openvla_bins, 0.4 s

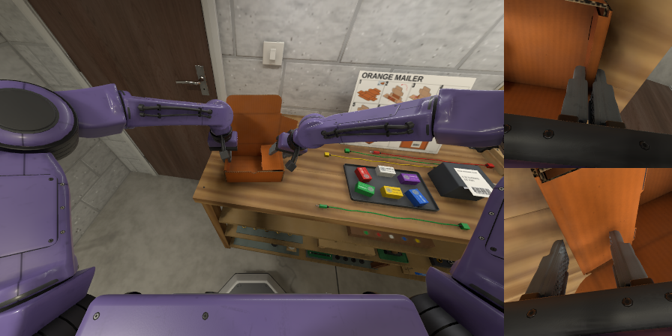R 102 -59 649, -31 20 93, -94 -20 -27, 48. L -97 -39 653, 0 54 84, -100 0 0, 9. Base. Head 0 52. Camera 557, 0 -61 -79

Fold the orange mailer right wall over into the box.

137 142 146 152 180 91 149 128 128 128 128 128 128 20 128 128 128 128 128
